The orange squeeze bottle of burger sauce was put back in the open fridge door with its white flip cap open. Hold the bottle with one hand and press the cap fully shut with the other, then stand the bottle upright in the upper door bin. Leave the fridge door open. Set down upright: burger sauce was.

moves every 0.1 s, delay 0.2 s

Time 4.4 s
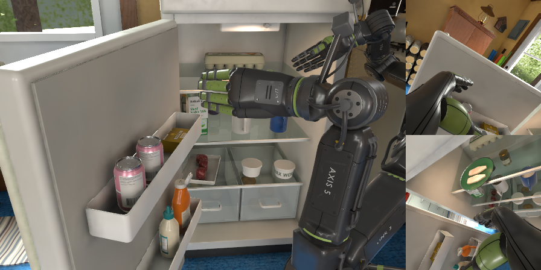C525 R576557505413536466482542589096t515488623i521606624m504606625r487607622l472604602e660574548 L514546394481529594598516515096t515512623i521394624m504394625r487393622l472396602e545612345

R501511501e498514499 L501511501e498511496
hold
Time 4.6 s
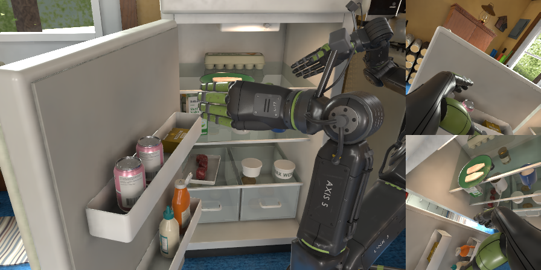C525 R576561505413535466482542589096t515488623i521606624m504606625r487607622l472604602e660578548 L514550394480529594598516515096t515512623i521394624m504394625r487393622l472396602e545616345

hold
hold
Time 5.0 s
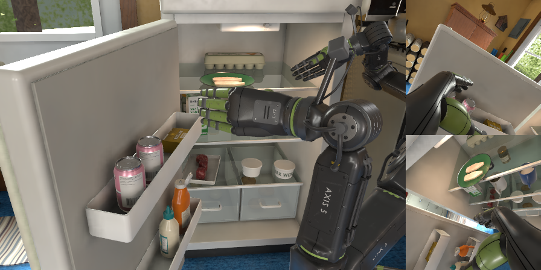C525 R576562505413536466482542589096t515488623i521606624m504606625r487607622l472604602e659580548 L514551394480529594598516515096t515512623i521394624m504394625r487393622l472396602e545617344

Rt504502501i500502499
Rt531521502i501510496m500507499r500502499
Rt555551491i503526485m500518496r499512496l498504498
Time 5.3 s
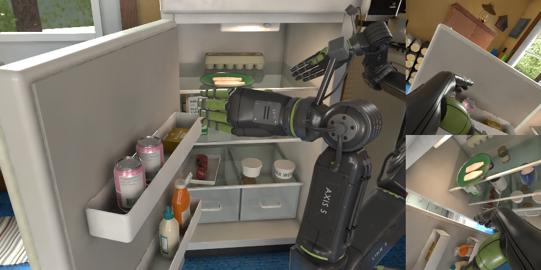C525 R576562505413536466482542589096t515488623i521606624m504606625r487607622l472604602e659580548 L514552394480529594598516515096t515512623i521394624m504394625r487393622l472396602e545617344

Rt554578471i505533477m500531489r497520491l494509493
Rt519588454i505527478m500537480r496532480l490515487
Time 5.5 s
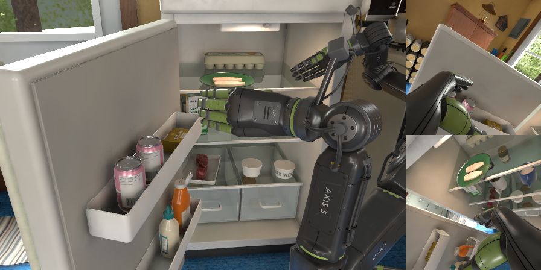C525 R576562505413536466482542589096t535499625i522610622m504611625r487608621l472604602e659580548 L514552394480529594598516515096t515512623i521394624m504394625r487393622l472396602e545617344

Rt489567461i503517483m501524485r496524482l491515485
Rt479537478i501508491m501511491
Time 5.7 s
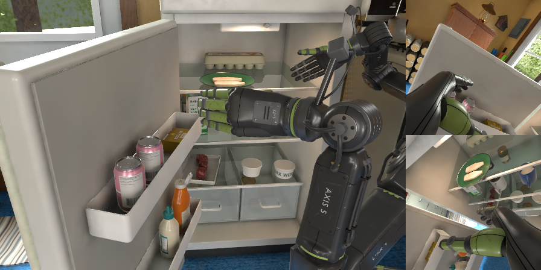C525 R576562505413536466482542589067t578550607i525632609m504632618r486623615l468609599e659580548 L514552394480529594598516515096t515512623i521394624m504394625r487393622l472396602e545617344

Rt488511494i499502498m500504496r499501499l497503496
Rt494497504i494482516m499484511r500492507l498502498
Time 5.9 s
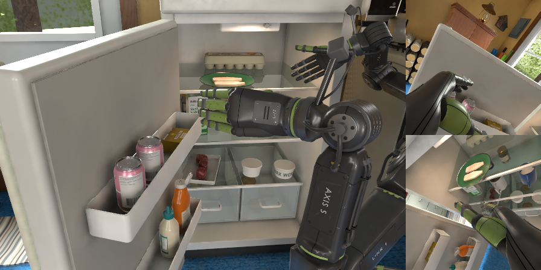C525 R576562505413536466482542589040t573589583i526639602m504648608r483639604l464616593e659580548 L514552394480529594598516515096t515512623i521394624m504394625r487393622l472396602e545617344

Rt493482511i491448528m499439520r502457521l501483511
Rt484468511i492421523m501403493r505414503l509444511
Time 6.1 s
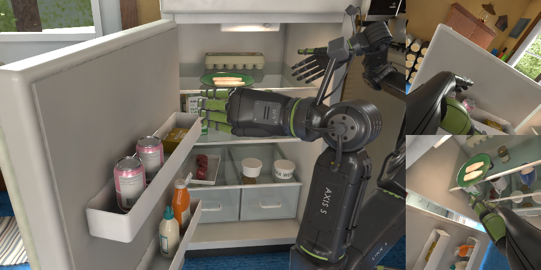C525 R576562505413536466482542589030t560601577i526640601m504650605r482641601l461618591e659580548 L514552394480529594598516515096t515512623i521394624m504394625r487393622l472396602e545617344

Rt473458503i496432509m502416458r507413465l515423484
Rt470461493i500461499r506447448l513442459
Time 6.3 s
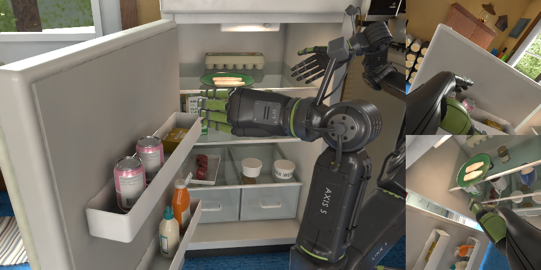C525 R576562505413536466482542589003t555590585i518607623m504608625r484613618l462609598e659580548 L514552394480529594598516515096t515512623i521394624m504394625r487393622l472396602e545617344

Rt479474494r503485462l510477461
Rt491488496i500496499l503498480
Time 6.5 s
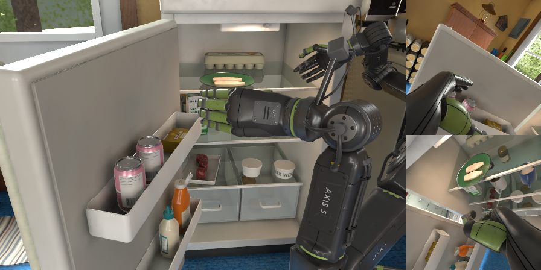C525 R576562505413536466482542589000t538564587i516559627m505547591r489545592l471547590e659580548 L514552394480529594598516515096t515512623i521394624m504394625r487393622l472396602e545617344

Rt496498498i500496499m501500495r500500495
Rt498498498i500496499 L499502503499500499500
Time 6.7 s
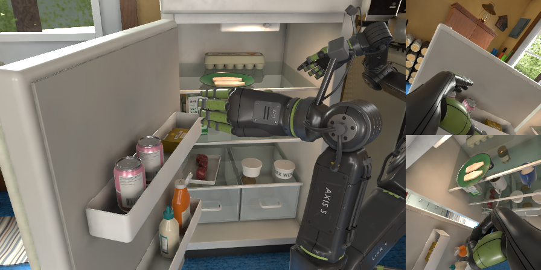C525 R576562505413536466482542589000t524546582i517553626m506543579r490540569l478538563e659580548 L514552394480529594598516515096t515512623i521394624m504394625r487393622l472396602e545617344

L495509509498499497500
Rm500500499 L489518516497497494500
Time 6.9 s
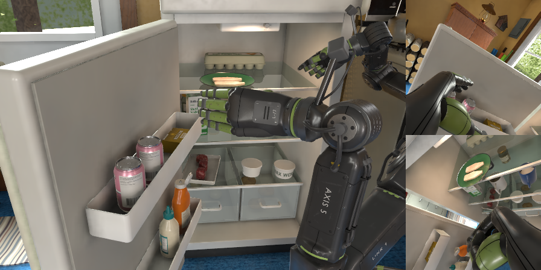C525 R576562505413536466482542589000t523546581i517551626m506543577r490540567l477539560e659580548 L514552394480529594598516515096t515512623i521394624m504394625r487393622l472396602e545617344

Rt499500500 L485527523495495491500
L483534527494495489500
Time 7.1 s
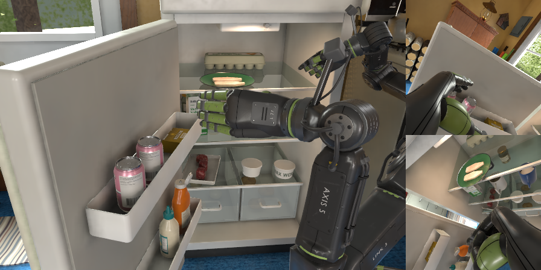C525 R576562505413536466482542589000t522544580i517549625m506543575r490541566l477539560e659580548 L512555396480532593598513516096t515512623i521394624m504394625r487393622l472396602e545618344

L484537529494494488500
L486539530494493488500
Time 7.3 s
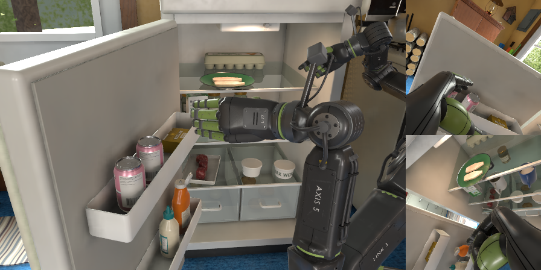C525 R576562505413536466482542589000t521544580i517549625m506543574r490541566l477539560e659580548 L508561402480537591598506519096t515512623i521394624m504394625r487393622l472396602e546619343

L488540531494492489500
L491542530495492490500
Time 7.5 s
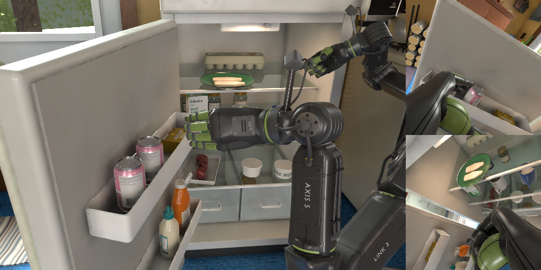C525 R576562505413536466482542589000t521544580i517548625m506543574r490541566l477539560e659580548 L505570408479543588597498524096t515512623i521394624m504394625r487393622l472396602e547619343

L493542529495492491500
L495543529496491492500
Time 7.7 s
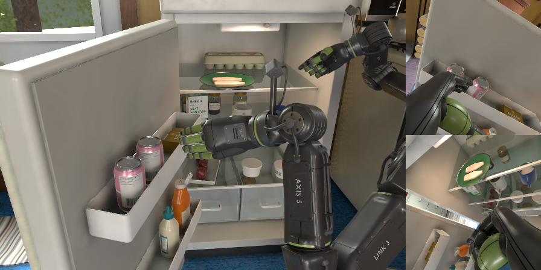C525 R576562505413536466482542589000t521544580i517548625m506543574r490541566l477539560e659580548 L502579414478548585595491530096t515512623i521394624m504394625r487393622l472396602e547619342

L497543528496491493500
L499544528496491494500
